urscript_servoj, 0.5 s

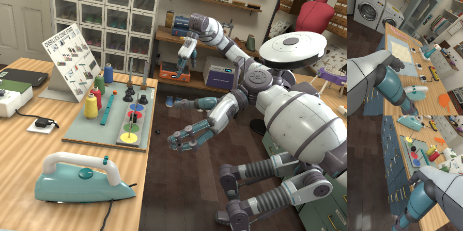R joints 134 76 -68 126 109 -88 2, 530 -292 1045, -14 -18 -97, 59 77 -23, 85, tips 22 -14 152, 22 129 153, 8 54 93. L joints 46 99 19 142 -123 93 -15, 603 434 1163, 89 -13 -43, -4 -97 23, 119, tips 21 14 152, 30 -130 154, 6 -130 154. Torso joints 272. Base. Camera 672 1008 1523, -8 -86 -51, -98 -1 18
servoj([2.3418, 1.3179, -1.1932, 2.2037, 1.8991, -1.5402, 0.0394]) # right
rq_move(73) # right
set_thumb([0.022, -0.014, 0.152]) # right
set_index([0.022, 0.129, 0.153]) # right
set_middle([0.008, 0.054, 0.093]) # right
servoj([0.8075, 1.7283, 0.3403, 2.4748, -2.1425, 1.6307, -0.2594]) # left
rq_move(0) # left
set_thumb([0.021, 0.014, 0.152]) # left
set_index([0.030, -0.130, 0.154]) # left
set_middle([0.006, -0.130, 0.154]) # left
set_torso([0.272])
set_base([0.000, 0.000, 0.0000])

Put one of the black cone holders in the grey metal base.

rq_move(72) # right
set_index([0.021, 0.129, 0.153]) # right
set_base([0.000, -0.063, -0.0019])
